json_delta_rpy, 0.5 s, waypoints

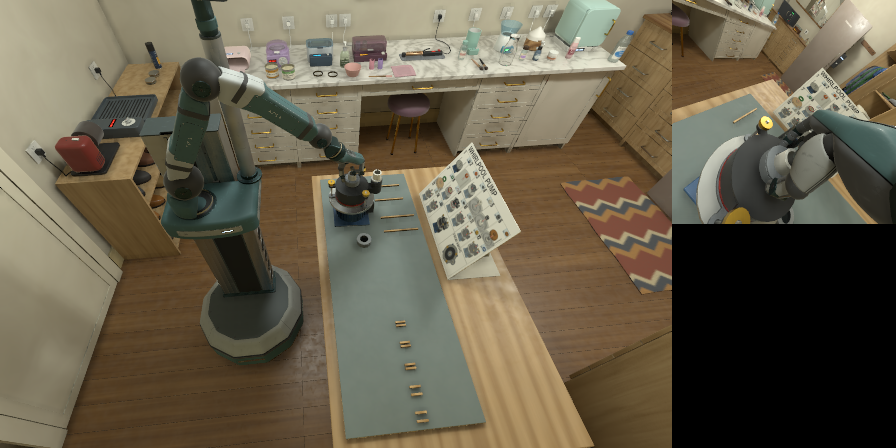R -26 540 1088, 0 0 -100, -13 99 0, 30, tips 9 15 124, 20 75 126, 6 44 70. Base. Camera 852 393 1921, -62 6 -78, 11 99 0

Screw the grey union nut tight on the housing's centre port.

{"arm": {"position": {"x": 4.3, "y": 1.0, "z": 0.4}, "rotation": {"roll": 0.0, "pitch": 0.2, "yaw": -0.4}, "grip": 0.40, "thumb": {"thumb_x": 2.3, "thumb_y": -4.6, "thumb_z": -0.8}, "index": {"index_x": -0.2, "index_y": 6.2, "index_z": -0.9}, "middle": {"middle_x": 0.0, "middle_y": 0.0, "middle_z": -0.7}}, "base": {"forward": 0.3, "left": 0.0, "turn_left": 0.0}}
